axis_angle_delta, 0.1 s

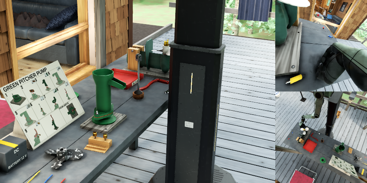R 455 219 777, -20 14 -97, 57 82 0, 3, tips 23 39 128, 24 71 131, 8 53 90, -13 48 79. Base. Camera -2186 -587 1761, 85 37 -38, 41 -91 1

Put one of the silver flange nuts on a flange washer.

position: 0.0 0.0 -0.1; gripper: 0.0; thumb: -0.1 0.2 0.0; index: 0.0 -0.5 0.0; middle: 0.0 0.0 0.0; ring: 0.0 0.0 0.0
base: 0.0 0.0 0.0
